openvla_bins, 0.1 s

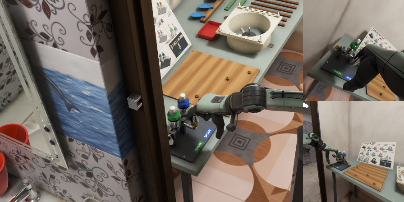R 182 86 1732, -7 62 78, -80 -50 32, 68, tips 19 -1 149, 20 118 149, 8 53 89, -13 48 80. Camera 1347, -10 -72 -68

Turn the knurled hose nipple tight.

129 127 129 128 128 128 117 128 128 128 128 127 128 128 128 128 128 128 128
